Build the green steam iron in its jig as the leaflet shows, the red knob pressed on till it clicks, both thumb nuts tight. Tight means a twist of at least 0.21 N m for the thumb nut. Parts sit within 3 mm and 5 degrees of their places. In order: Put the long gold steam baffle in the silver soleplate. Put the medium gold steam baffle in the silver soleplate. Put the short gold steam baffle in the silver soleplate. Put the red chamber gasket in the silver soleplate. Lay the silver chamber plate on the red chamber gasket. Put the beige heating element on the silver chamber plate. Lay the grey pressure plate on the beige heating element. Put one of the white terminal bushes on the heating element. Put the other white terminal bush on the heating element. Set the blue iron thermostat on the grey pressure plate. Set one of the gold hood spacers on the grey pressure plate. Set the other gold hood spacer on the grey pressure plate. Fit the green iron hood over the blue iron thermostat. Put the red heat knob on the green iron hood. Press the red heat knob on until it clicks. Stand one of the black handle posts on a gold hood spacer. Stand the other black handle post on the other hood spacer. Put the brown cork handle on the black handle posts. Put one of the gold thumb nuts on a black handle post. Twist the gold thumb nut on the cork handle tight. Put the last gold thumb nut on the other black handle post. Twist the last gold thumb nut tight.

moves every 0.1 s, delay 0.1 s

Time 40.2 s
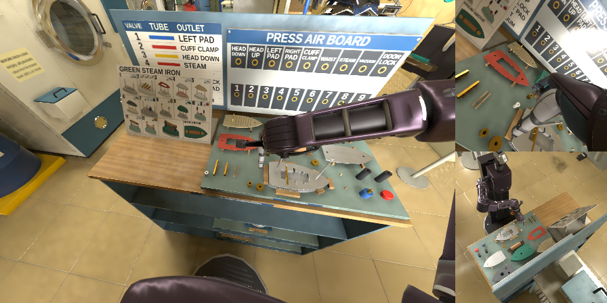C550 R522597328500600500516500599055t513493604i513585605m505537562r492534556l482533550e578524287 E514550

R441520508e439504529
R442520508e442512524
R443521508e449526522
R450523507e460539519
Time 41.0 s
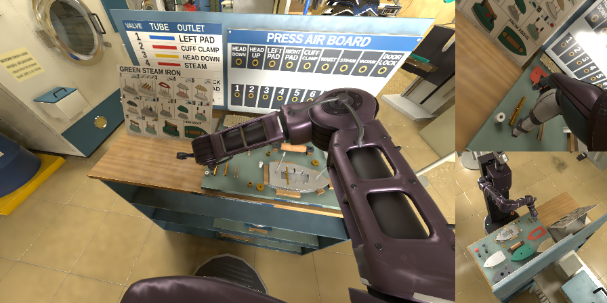C550 R489614333500600500516500599055t513493604i513585605m505537562r492533556l482533550e549545302 E514550

R501504499
hold
hold
hold
R500506499e504511500
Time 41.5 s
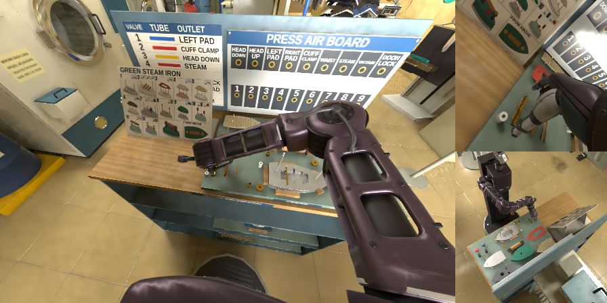C550 R489616333500600500516500599055t513493604i513585605m505537562r492533556l482533550e549547302 E514550

R501512498e506522501
R501515498
R501513499e503518500
R500509499
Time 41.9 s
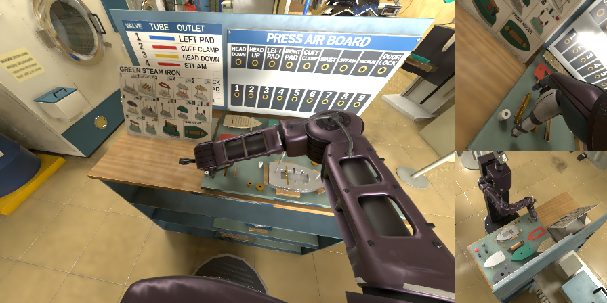C550 R490620333500600500516500599055t513493604i513585605m505537562r492533556l482533550e550554302 E514550

hold
hold
R499500499
hold
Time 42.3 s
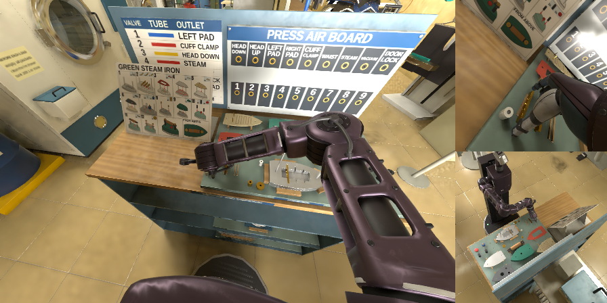C550 R490619333500600500516500599055t513493604i513585605m505537562r492533556l482533550e551553302 E514550

R499500499
Rt500505500i500495500
Ri500494500
Ri500495500
Rt499504500i499495500
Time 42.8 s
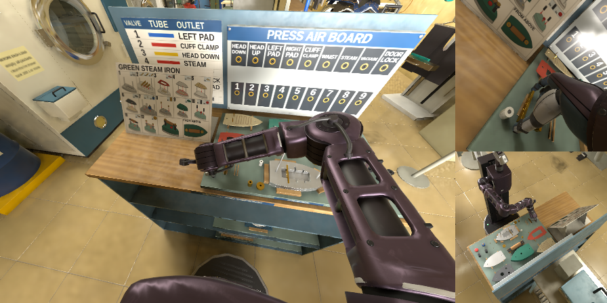C550 R490619333500600500516500599047t513498605i513579605m505537562r492533556l482533550e551553302 E514550

Rt499505500i499494500
Ri500498500
Rt501505501i501495501r500500499
Rt501511501i501489501m500500497r500500498l501500498
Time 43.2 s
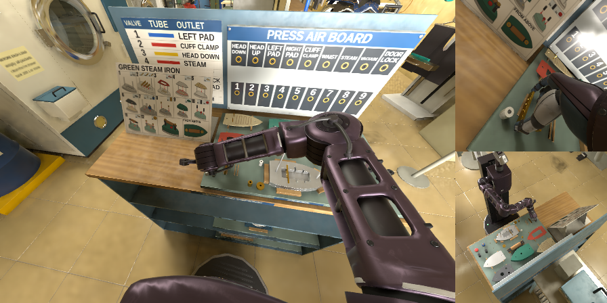C550 R490619333500600500516500599044t512500605i513578605m505537562r492534556l482533550e551553302 E514550

R499499499t501515500i501483500r500500497
R499495499m500500497l501500498
R500490499t500515500m500500497r500500498l500500498
R501481499r500500498l500500498e503483499
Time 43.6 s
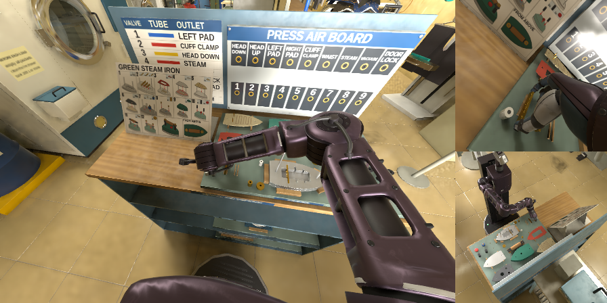C550 R490618333500600500516500599043t513501604i513576605m505537558r492533553l483533548e551552302 E514550

R503473499m500500497r500500498l500500498e505473498
R513464497e512456494
R526460495m500500498r500500498l500500498e519443488
R540464493m500500498r500500498e528441481
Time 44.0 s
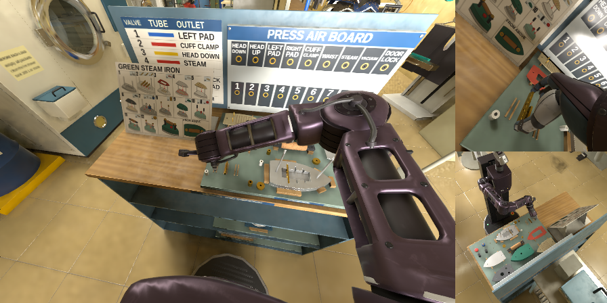C550 R495605332500600501516499599043t513501604i513576605m505537555r492533550l482533545e555537300 E514550

R547469492e537454477
R551473491499501500500m500501498r499501498l500501499e544467474
R551474491e541469470
R551474491e542471466
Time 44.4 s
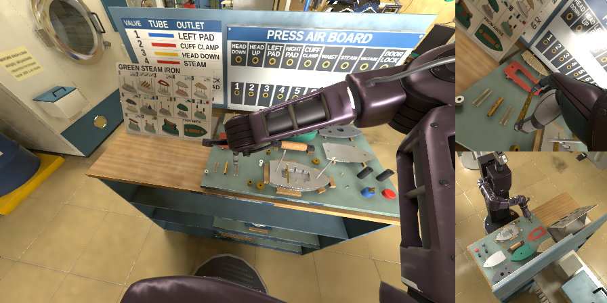C550 R514594329500600500516500599043t513501604i513576605m505538553r492534548l482534544e570521290 E514550

R550473491e543478463
R550474491500501499500e544487461
R551474492t501516501r500501499l500501499e545495459
R550474492e544501458
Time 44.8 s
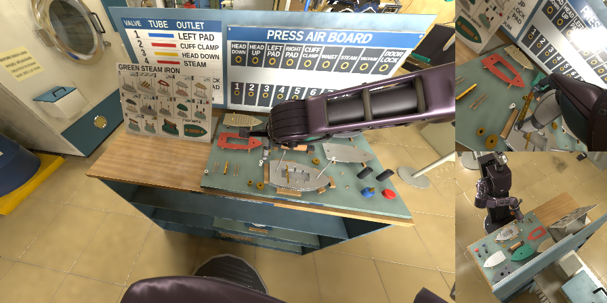C550 R534584326500600501517499598043t513501605i513576605m505538553r491534548l482535543e588515275 E514550

R550475492e540503456
R551482492e536507456
R550493492500501500500e532513459
R539516493
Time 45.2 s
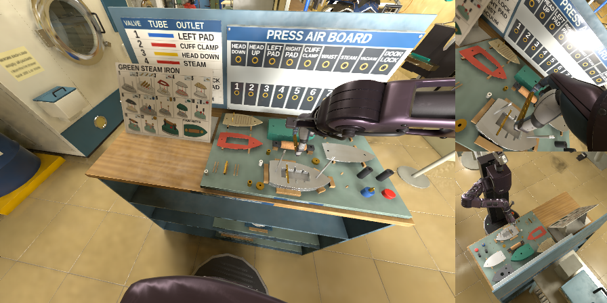C550 R555577323500600501518500598043t513501605i513576605m505538553r491535547l482535543e602518258 E514550

R525537496
R511552498
R503556500e508536512
R500554500e505537514
